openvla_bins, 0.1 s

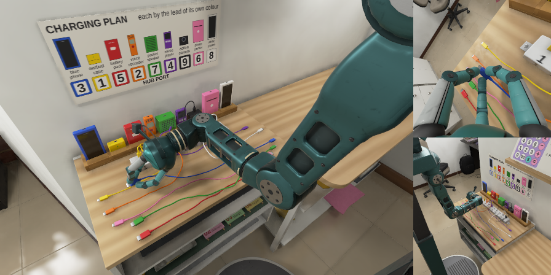R -200 118 618, -68 66 32, 51 11 86, 14, tips 0 -14 153, 14 8 153, -14 8 153. Base. Camera 592, 1 -74 -67

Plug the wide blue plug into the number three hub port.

127 120 139 142 119 137 0 128 128 128 127 128 128 128 128 128 128 128 128
